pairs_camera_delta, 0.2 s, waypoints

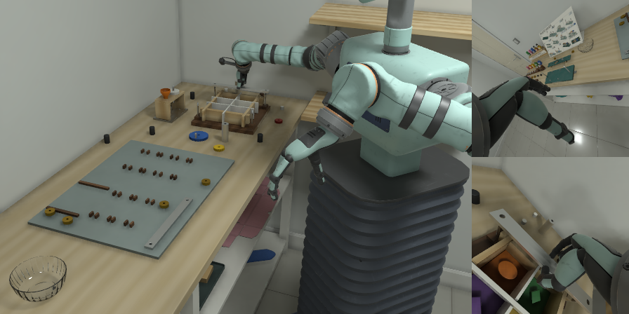R 19 -280 2065, -10 91 41, 25 -37 89, 11, tips 16 23 91, 15 54 92, 5 37 52. L 108 51 887, -2 88 48, 91 -19 38, 81, tips 13 10 103, 18 -89 104, 3 -90 105. Base. Camera 828, 2 -88 -48

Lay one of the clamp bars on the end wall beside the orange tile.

R: position x=+0 y=+2 z=+1 rotation rx=+0.3 ry=-0.1 rz=+0.2 grip=-11 thumb thumb_x=+0 thumb_y=+8 thumb_z=-4 index index_x=+2 index_y=-10 index_z=-5 middle middle_x=+0 middle_y=+0 middle_z=+0 | L: rotation rx=+0.1 ry=+0.0 rz=+0.0 | base forward=+0 left=+0 turn_left=+0.0
